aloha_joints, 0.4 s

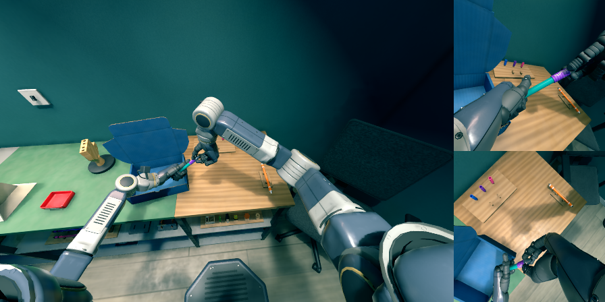R joints 2 67 -57 80 56 -105 147, 494 78 1026, 2 70 -71, 15 -71 -69, 5, tips 15 37 124, 25 57 126, 6 56 125, -10 40 60, -21 39 55. L joints 74 39 -89 83 100 -52 -1, 481 121 907, -18 -85 -49, -98 18 6, 0, tips 54 -100 78, 23 -46 56, 5 -44 53, -13 -42 50, -29 -43 57. Torso joints 624. Base. Head -5 48. Camera 112 -6 1483, 67 -6 -74, -9 -100 0
[1.286, 0.676, -1.549, 1.456, 1.745, -0.902, -0.009, 0.00, 0.054, -0.100, 0.078, 0.023, -0.046, 0.056, 0.005, -0.044, 0.053, -0.013, -0.042, 0.050, -0.029, -0.043, 0.057, 0.036, 1.165, -0.997, 1.394, 0.980, -1.833, 2.571, 0.05, 0.015, 0.037, 0.124, 0.025, 0.057, 0.126, 0.006, 0.056, 0.125, -0.010, 0.040, 0.060, -0.021, 0.039, 0.055, 0.624, 0.000, 0.000, 0.000, -0.088, 0.837]

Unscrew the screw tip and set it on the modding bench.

[1.285, 0.676, -1.547, 1.455, 1.748, -0.904, -0.009, 0.00, 0.054, -0.100, 0.078, 0.023, -0.047, 0.055, 0.005, -0.046, 0.053, -0.013, -0.043, 0.049, -0.029, -0.044, 0.058, 0.173, 1.121, -1.152, 1.624, 0.805, -1.636, 2.300, 0.00, 0.017, 0.055, 0.117, 0.021, 0.044, 0.121, 0.006, 0.049, 0.121, -0.010, 0.041, 0.057, -0.021, 0.040, 0.052, 0.624, 0.000, 0.000, 0.000, -0.087, 0.836]
